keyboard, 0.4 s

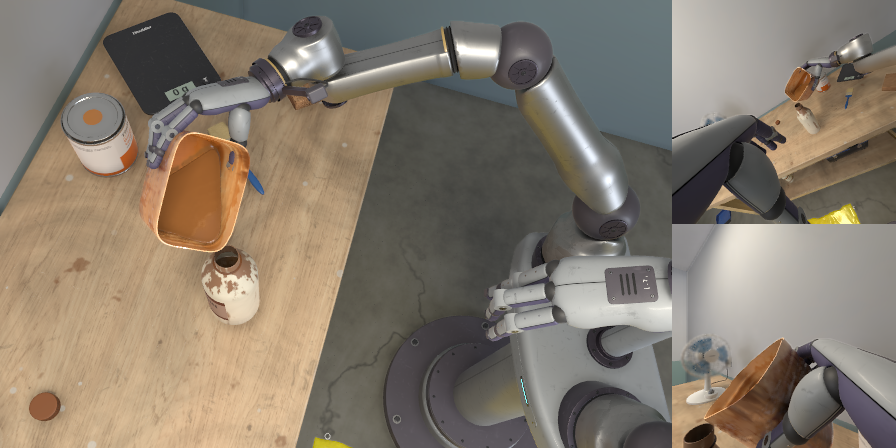R -122 749 414, -31 59 -74, -86 -51 -5, 99, tips 16 -4 137, 28 114 136, 6 108 139, -17 108 135. L 298 605 182, 0 100 0, 100 0 -7, 106, tips 17 12 136, 28 -115 137, 5 -116 138, -18 -116 134. Camera 1901, 9 91 41, 99 -10 0

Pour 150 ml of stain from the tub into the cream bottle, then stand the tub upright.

R> d2 r5 s4 i4 j3 x15
